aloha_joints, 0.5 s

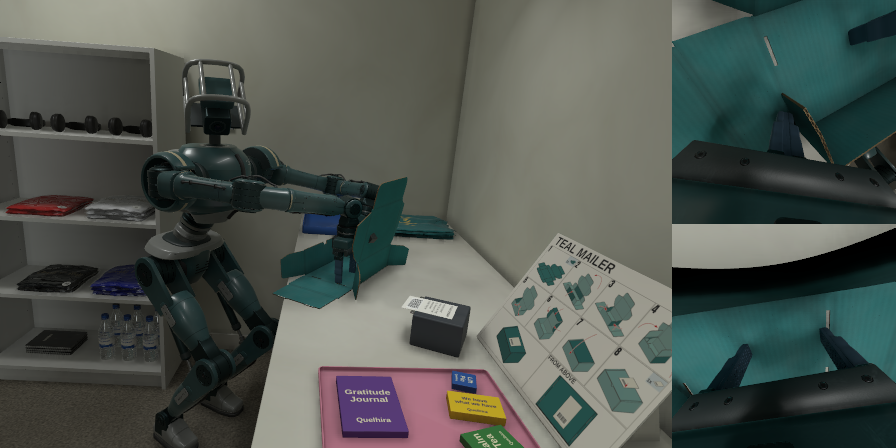R joints 92 2 -101 59 -84 81 -128, 546 14 15, 2 0 -100, 7 -100 0, 95. L joints 68 52 -66 95 93 -84 5, 486 215 29, 1 -35 -94, -58 -77 28, 0. Torso joints 259. Base. Camera 1107 -1132 502, -45 86 -25, 87 48 7
[1.193, 0.906, -1.148, 1.662, 1.616, -1.473, 0.080, 0.00, 1.606, 0.039, -1.759, 1.026, -1.459, 1.420, -2.232, 0.87, 0.259, 0.000, 0.000, 0.000]

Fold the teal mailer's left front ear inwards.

[1.214, 0.771, -1.180, 1.686, 1.632, -1.523, 0.532, 0.00, 1.581, 0.029, -1.780, 1.018, -1.472, 1.409, -2.243, 0.87, 0.259, 0.000, 0.000, 0.000]
